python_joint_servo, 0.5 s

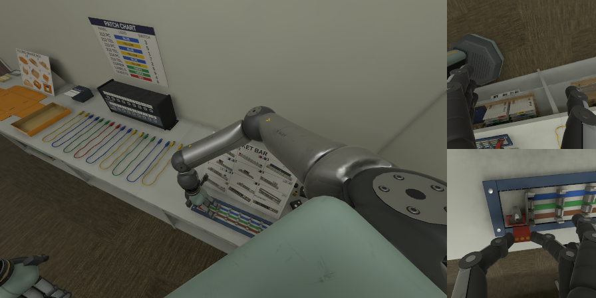R joints 70 18 -111 84 -66 -13 -59, 445 -102 60, -8 -6 -99, -81 -58 10, 19, tips 0 -18 144, 23 77 145, 0 19 146, -23 77 145. L joints 99 71 -123 117 -67 -8 -32, 401 382 210, -1 -1 -100, 96 26 -1, 126, tips 0 76 145, 23 -74 147, 0 -74 147, -23 -74 147. Torso joints 917. Base. Head -30 50. Camera 122 -37 839, 56 -32 -77, -50 -87 0
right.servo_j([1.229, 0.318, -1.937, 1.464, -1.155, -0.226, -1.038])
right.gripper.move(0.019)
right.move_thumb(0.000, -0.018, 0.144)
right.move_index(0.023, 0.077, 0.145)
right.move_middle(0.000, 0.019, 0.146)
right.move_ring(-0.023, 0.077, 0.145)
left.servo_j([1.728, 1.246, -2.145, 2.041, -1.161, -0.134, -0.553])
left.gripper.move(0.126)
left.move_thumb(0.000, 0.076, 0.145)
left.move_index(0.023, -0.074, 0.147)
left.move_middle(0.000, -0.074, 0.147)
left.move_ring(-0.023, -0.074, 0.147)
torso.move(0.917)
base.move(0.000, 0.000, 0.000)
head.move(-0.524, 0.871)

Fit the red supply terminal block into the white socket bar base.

right.servo_j([1.222, 0.330, -1.939, 1.449, -1.123, -0.220, -1.079])
right.gripper.move(0.004)
right.move_thumb(0.000, 0.006, 0.132)
right.move_middle(0.000, -0.019, 0.125)
left.servo_j([1.727, 1.245, -2.145, 2.039, -1.161, -0.133, -0.554])
base.move(0.000, 0.000, 0.001)
